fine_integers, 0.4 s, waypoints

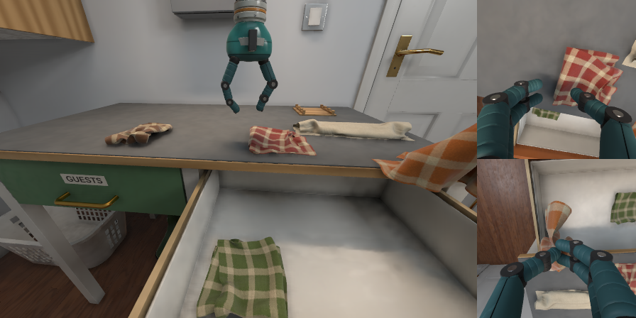R 395 -310 313, 0 0 -100, 1 100 0, 0, tips 0 -3 141, 12 7 145, -12 7 144. L 592 22 268, 0 0 -100, 19 -98 0, 39, tips 0 29 146, 12 -28 147, -12 -28 147. Base. Head 5 28. Camera 190 8 341, 88 8 -47, 9 -100 0
39532,-31011,31264,188,31380,-2,0,0,-292,14128,1151,669,14451,-1152,668,14433,59212,2180,26812,31275,2955,43,3923,0,2870,14551,1151,-2760,14669,-1152,-2765,14678,0,0,0,874,4881

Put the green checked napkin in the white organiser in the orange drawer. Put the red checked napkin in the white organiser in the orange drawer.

39535,-31013,31264,189,31379,3,0,0,1161,13289,1152,-729,13745,-1152,-738,13728,59080,300,25898,31432,-181,92,3988,0,2889,14613,1152,-2760,14694,-1151,-2784,14703,-4,11,0,861,4880
